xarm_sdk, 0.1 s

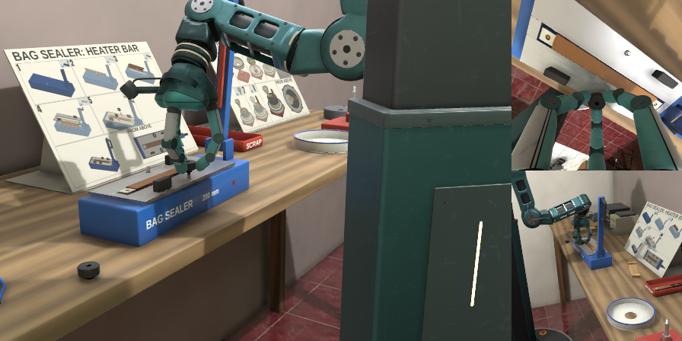R 225 282 93, 0 1 -100, 80 -60 0, 21, tips 0 -19 152, 17 10 152, -16 9 152. Base. Camera -702 353 326, 95 -19 -26, -20 -98 0
arm.set_servo_cartesian([224.7, 281.8, 93.2, -179.9, -0.3, 53.0])
arm.set_gripper_position(122)
arm.move_thumb(0.0, -19.3, 151.7)
arm.move_index(16.8, 9.7, 151.5)
arm.move_middle(-15.7, 9.1, 151.8)
base.move(0.0, 0.0, 0.0)

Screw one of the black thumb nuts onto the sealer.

arm.set_servo_cartesian([224.9, 281.9, 87.9, -179.8, -0.4, 52.9])
arm.set_gripper_position(36)
arm.move_thumb(0.0, -10.3, 148.0)
arm.move_index(4.6, 3.1, 145.2)
arm.move_middle(-3.5, 1.5, 145.3)
